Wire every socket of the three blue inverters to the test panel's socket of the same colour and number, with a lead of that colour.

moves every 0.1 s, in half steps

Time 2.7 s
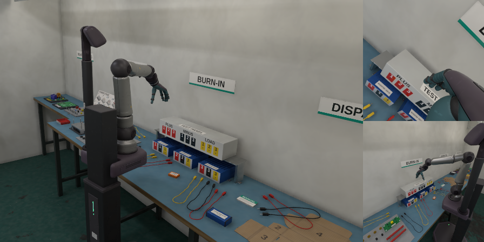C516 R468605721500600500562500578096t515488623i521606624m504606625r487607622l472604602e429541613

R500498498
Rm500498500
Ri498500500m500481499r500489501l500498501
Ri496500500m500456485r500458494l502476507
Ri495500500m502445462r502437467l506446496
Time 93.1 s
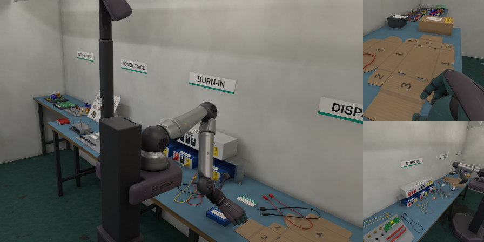C516 R583692528541582539569500427016t515525624i515568625m506543574r490540566l479539560e538583584

B500425500
B500426500
B501428500
B501431499
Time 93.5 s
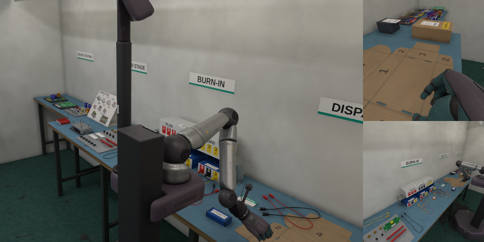C516 R604692505541582539569500427016t515525624i515568625m506543574r490540566l479539560e559583561

B500434500
B500438500
B500443500
B500449499
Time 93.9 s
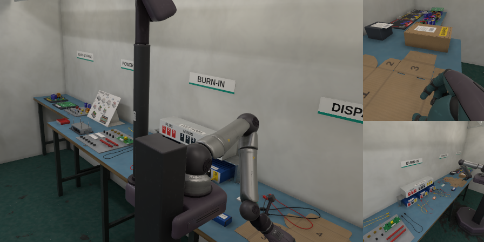C516 R621692487541582539569500427016t515525624i515568625m506543574r490540566l479539560e577583542

B500456500
B500462500
B501469500
B500477500
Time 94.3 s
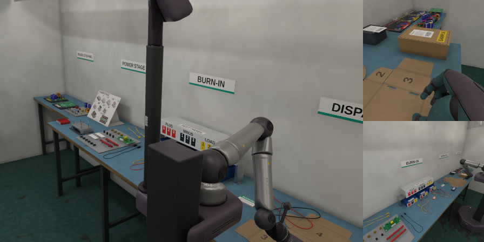C516 R632692476541582539569500427016t515525624i515568625m506543574r490540566l479539560e588583530

B500485500
R496498501500500498500 B500492500
B506498500
B518501500
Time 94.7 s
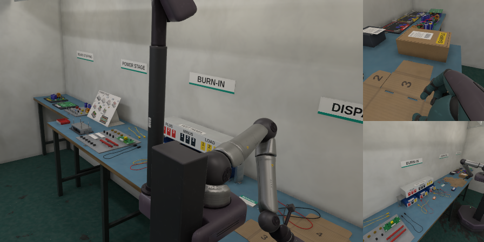C516 R634692474542582539569500427016t515525624i515568625m506543574r490540566l479539560e591584528

B533501500
B546500500
B553499500
B554500499
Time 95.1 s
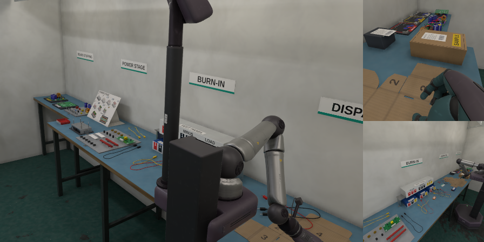C516 R648692488542582539569500427016t515525624i515568625m506543574r490540566l479539560e603584539

R500500498 B548500499
B537500500
B522500501
hold
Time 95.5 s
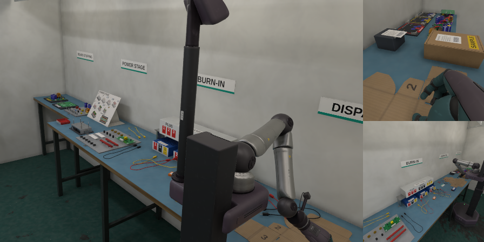C516 R659692498542582539569500427016t515525624i515568625m506543574r490540566l479539560e616584550

hold
hold
hold
hold
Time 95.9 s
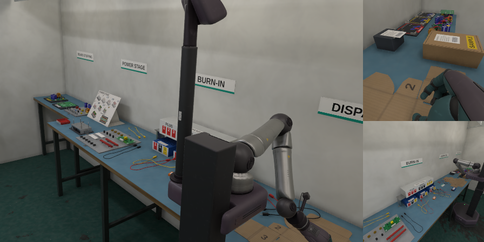C516 R657692497542582539569500427016t515525624i515568625m506543574r490540566l479539560e615584550

hold
hold
hold
R496492513500488500500
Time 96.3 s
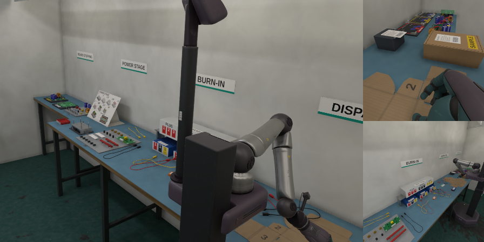C516 R658692497542582539569500427016t515525624i515568625m506543574r490540566l479539560e615584550

R493486529500474500500
R489484553500456500500
R485488566500442500500e490510511
R483494580500432500500e488518514
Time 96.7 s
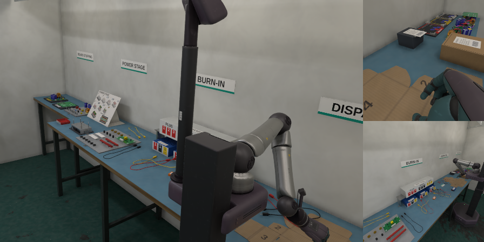C516 R656690506531582548585500447016t515525624i515568625m506543574r490540566l479539560e614583551

R482498588500426500500e485526516
R483498592502424500500e485522516
R483498592502424500500e483524516
R483498594502422500500e481522517
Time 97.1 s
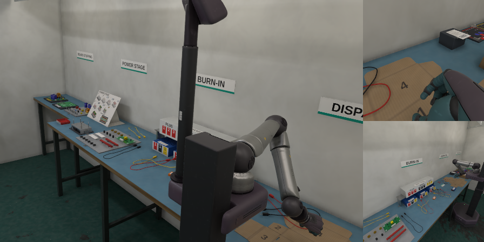C516 R652690522507582556599500487016t515525624i515568625m506543574r490540566l479539560e611587554

R483498594502422500500e476522520
R482498596500422500500
R482498596500424500500
R482498596502424498500
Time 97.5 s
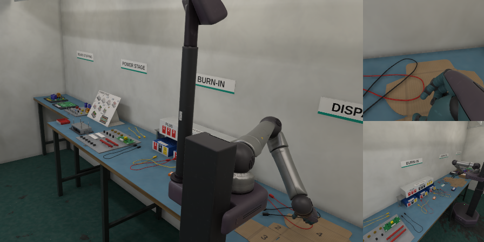C516 R648689539482582554595500531016t515525624i515568625m506543574r490540566l479539560e607590558

R482498596502424500500e472518520
R482500598502424500500
R482498600500422500500
R482498600500422500500
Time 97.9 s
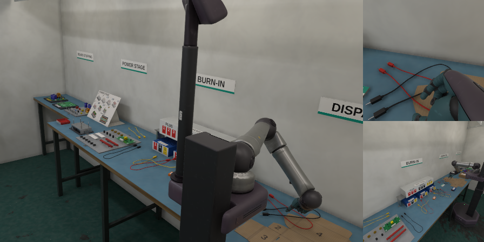C516 R645690555460582541572500569016t515525624i515568625m506543574r490540566l479539560e603593561

R480498600500424500500e473522516
R480500600500424500500e475526514
R476504599500424500500e478532513
R474510599502426500500
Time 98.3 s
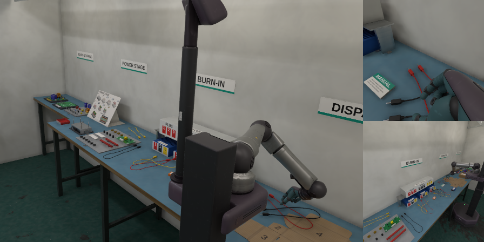C516 R641690571446582520535501594016t515525624i515568625m506543574r490540566l479539560e599596563

R471520593502430500500
R467536580502440500500
R466548561500452498500
R467554539500470498500
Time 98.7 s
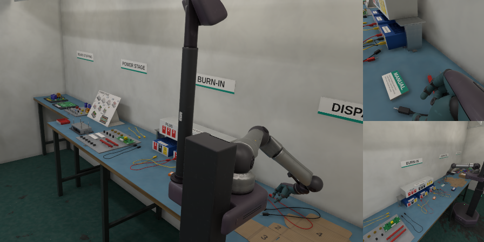C516 R635696583443582501502501600016t515525624i515568625m506543574r490540566l479539560e597604564

R472550520500484500500
R483532507502494500500e494532499
R492516501e494516499
hold
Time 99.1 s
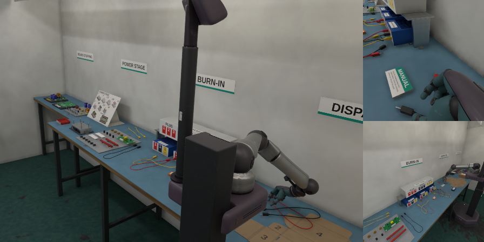C516 R632702585443582498497500600016t515525624i515568625m506543574r490540566l479539560e596609564

hold
hold
hold
R483508495t500502500i500497500
R466520495500498500500t501510498i501490498m500500498r500500498l500500499
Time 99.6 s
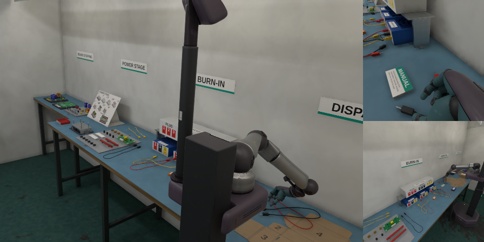C516 R631702585443582498497500600014t515526624i515567625m506543574r490540566l479539560e596609564

R455536493t500504499i500496499m500501500r500501500l501500500
R459546493t501511497i501489497m500500498r500501498l500500498
R473546494t499496501i499504501m500500501r500500501l500500501
R487538496m500500501
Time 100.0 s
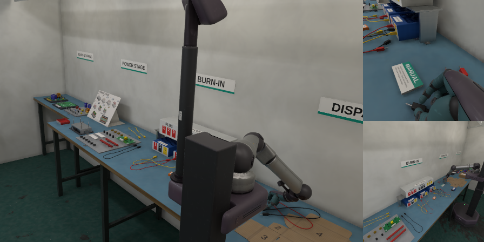C516 R625710584443582498496500600005t515532623i516561624m506543573r490540565l478539559e592612565

R496522497
hold
hold
hold
R500498498t500505500i500496500
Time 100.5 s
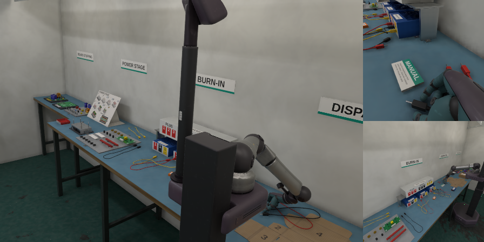C516 R625712584443582498496500600012t515528624i515565625m507544574r490540566l478539560e593614564

R500496498
Ri500496500
Rt500504500i501496500
Ri501496500
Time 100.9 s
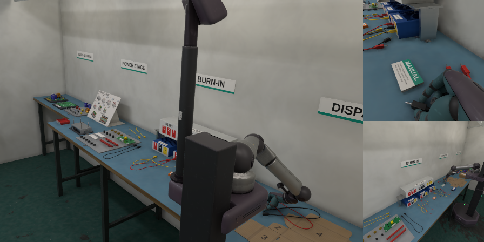C516 R625712584443582498496500600003t515534624i516560625m507544574r490540566l478539560e593614564

R498496498t500503500i501495500
R498484498t500502499i500497499
R498468498t501508497i501492497m500500498r500500498l501500498
R501456496t502515495i502486495m500500497r500500497l501500497
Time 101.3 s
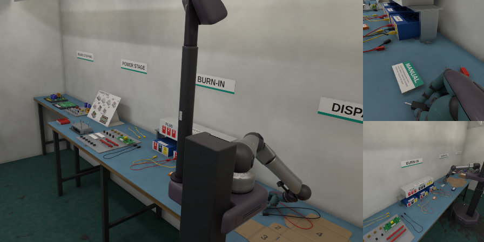C516 R625709584443582498496500600002t515534624i516558625m507544573r490540565l479539559e592612565

R501452496t502516494i503485494m500500497e490474509
R501464496t502516495m500500497r500500497l501500497
Ri502485494m500500497r500500497
Rm500500497l501500498
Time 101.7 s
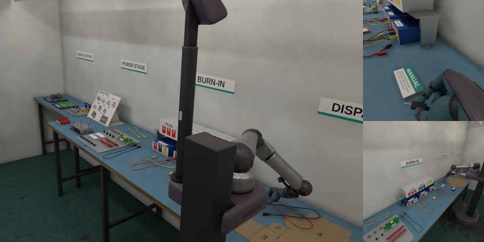C516 R625703584443582498496500600001t515535624i516558625m507544569r490540561l479539555e591608566

Rm500500497r500500497l500500498
hold
Rm500500497r500501497l500500498
R502486498
R507464497500504500500m500500497l500501498
